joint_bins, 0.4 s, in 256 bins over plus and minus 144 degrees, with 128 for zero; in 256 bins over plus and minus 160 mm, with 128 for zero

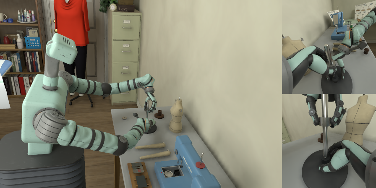R joints 72 10 -64 57 61 -26 67, 586 185 27, -12 70 -70, 96 26 11, 47, tips 14 9 105, 18 69 105, 4 70 105. L joints 63 37 -14 58 127 -115 15, 586 190 132, -43 -33 -84, -60 80 -1, 20, tips 14 -22 104, 18 -54 105, 3 -55 105. Torso joints 207. Base. Camera 231 -1056 860, 22 88 -43, 98 -21 6

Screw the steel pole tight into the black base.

128 128 128 128 128 128 128 155 128 128 128 128 128 128 128 128 128 129 128 128 126 129 126 126 14 128 128 128 128 128 128 128 128 128 128 128 128 128
